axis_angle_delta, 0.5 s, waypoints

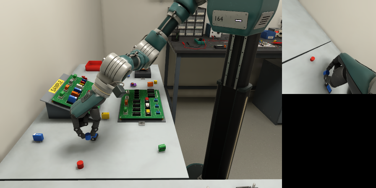R 651 -93 59, 0 0 -100, 94 -34 0, 5, tips 15 31 124, 16 59 125, 6 44 68, -10 40 59, -21 40 54. Base. Camera 876 419 456, -59 -68 -44, -76 65 1

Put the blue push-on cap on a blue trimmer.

position: -11.2 -2.3 2.2; rotation: 0.00 0.00 1.00 34.0; gripper: 0.0; thumb: 0.1 1.2 -0.3; index: 0.2 -1.1 -0.4; middle: 0.0 0.1 -0.4; ring: 0.0 0.1 -0.2; little: 0.0 0.0 -0.2
base: 0.0 0.0 0.0
